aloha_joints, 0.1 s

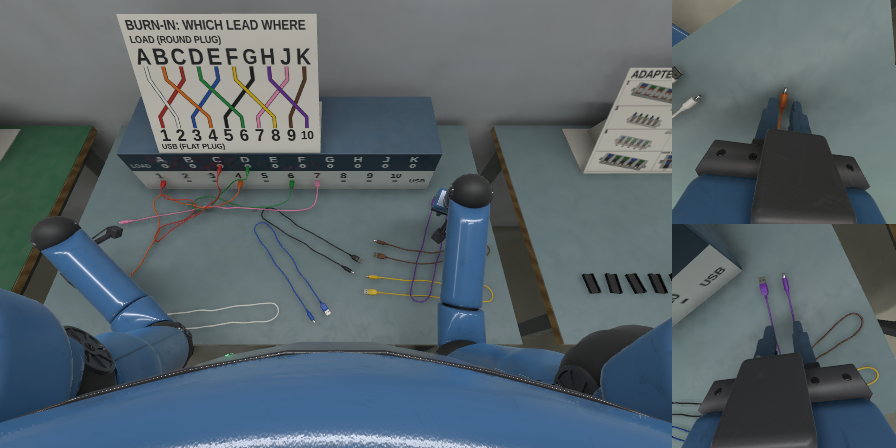R joints 7 2 113 -6 -94 14, 508 -291 90, 34 -15 -93, -39 -92 0, 26. L joints 49 13 91 -13 -103 91, 326 576 34, -17 13 -98, 60 80 1, 21. Torso joints 696. Base. Head 0 62. Camera 95 1 803, 47 0 -88, 0 -100 0
[0.863, 0.225, 1.581, -0.222, -1.806, 1.586, 0.22, 0.123, 0.035, 1.967, -0.105, -1.634, 0.250, 0.28, 0.696, 0.000, 0.000, 0.000, 0.001, 1.082]

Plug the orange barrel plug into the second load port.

[0.857, 0.223, 1.545, -0.233, -1.777, 1.604, 0.22, 0.123, 0.035, 1.967, -0.105, -1.633, 0.250, 0.28, 0.696, 0.000, 0.000, 0.000, -0.001, 1.081]
